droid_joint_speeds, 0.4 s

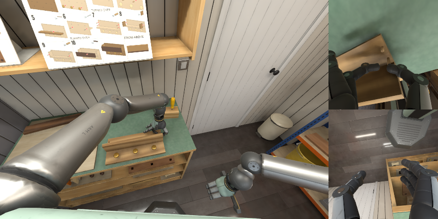R joints 43 66 -89 128 -64 -39 40, 261 -280 900, -1 0 -100, -20 98 1, 83, tips 0 -51 145, 23 50 147, 0 49 147, -23 50 147. L joints 78 -3 -122 43 -66 18 -144, 579 58 906, -14 3 -99, -28 -96 1, 14, tips 0 17 129, 23 -102 129, 0 -15 130, -23 -101 131. Torso joints 918. Base. Head 2 47. Camera 135 1 1644, 68 3 -73, 4 -100 0

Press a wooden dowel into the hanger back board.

[0.00, -0.01, 0.00, -0.01, -0.01, 0.01, 0.01, 0.34, 0.000, 0.000, 0.000, 0.000, 0.000, 0.000, 0.000, 0.000, 0.000, 0.000, 0.000, 0.000, -0.09, -0.07, -0.08, -0.18, 0.05, 0.07, -0.06, 0.89, 0.000, 0.000, 0.000, 0.000, 0.000, 0.000, 0.000, 0.000, 0.000, 0.000, 0.000, 0.000, 0.000, 0.000, 0.000, 0.000, 0.00, 0.00]
